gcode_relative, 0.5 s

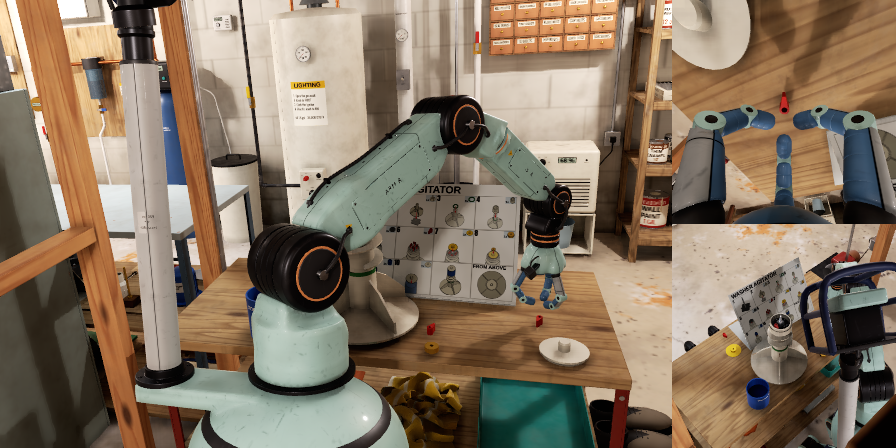R 453 -390 770, 0 1 -100, 78 63 1, 24, tips 0 -20 132, 17 10 132, -17 10 133. Base. Camera -775 -281 1409, 90 26 -33, 26 -96 -7

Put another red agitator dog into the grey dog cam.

G91 G1 X0.4 Y0.7 Z-38.2 A0.0 B0.0 C2.2 S23.5
